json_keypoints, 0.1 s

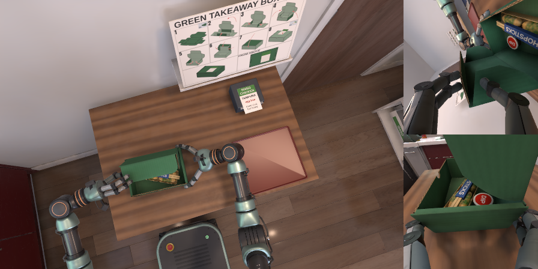R 542 -106 39, 4 86 -51, 100 -5 0, 126, tips 0 -83 140, 12 83 139, -12 81 142. L 540 90 184, 19 -98 -4, 54 14 -83, 33, tips 0 25 145, 12 -26 147, -12 -23 147. Base. Camera 423 -159 1147, 20 -5 -98, -25 -97 0
{"right": {"points": [536.9, -208.3, 101.1, 469.1, -101.9, 39.3, 615.0, -109.2, 39.3], "thumb": [0.0, -83.3, 139.6], "index": [11.5, 83.5, 139.3], "middle": [-11.5, 81.2, 141.9]}, "left": {"points": [517.1, 208.1, 188.4, 554.6, 94.0, 162.4, 525.9, 86.8, 206.0], "thumb": [0.0, 25.3, 145.1], "index": [11.5, -25.9, 147.0], "middle": [-11.5, -23.1, 146.6]}, "base": [0.0, 0.0, 0.000]}

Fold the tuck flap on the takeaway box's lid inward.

{"right": {"points": [537.6, -208.3, 101.2, 468.6, -102.7, 39.4, 614.6, -108.3, 39.4], "thumb": [0.0, -72.3, 144.4], "index": [11.5, 77.6, 142.2], "middle": [-11.5, 59.7, 149.2]}, "left": {"points": [504.6, 211.1, 196.6, 548.7, 101.8, 157.5, 521.2, 89.3, 213.8], "thumb": [0.0, 34.3, 145.1], "index": [11.5, -29.9, 146.1], "middle": [-11.5, -29.1, 146.6]}, "base": [-0.2, 0.2, 0.000]}
